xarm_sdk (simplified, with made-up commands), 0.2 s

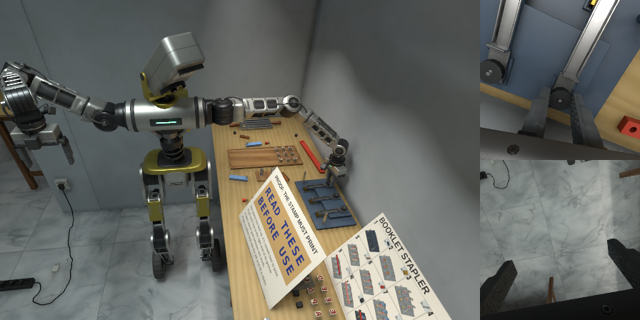R 317 -341 421, 0 0 -100, 0 100 0, 110. L 139 733 54, 0 0 -100, -98 -20 0, 25. Base. Camera 1096 109 1009, -77 14 -63, 15 99 4
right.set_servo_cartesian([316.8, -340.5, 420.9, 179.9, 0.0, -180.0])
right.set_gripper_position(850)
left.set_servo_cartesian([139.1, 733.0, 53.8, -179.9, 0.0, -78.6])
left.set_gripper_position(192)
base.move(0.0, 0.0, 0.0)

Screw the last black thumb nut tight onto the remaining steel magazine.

right.set_servo_cartesian([316.8, -340.3, 421.0, 180.0, 0.0, -180.0])
left.set_servo_cartesian([138.3, 732.5, 52.8, -179.9, 0.0, -104.2])
left.set_gripper_position(144)
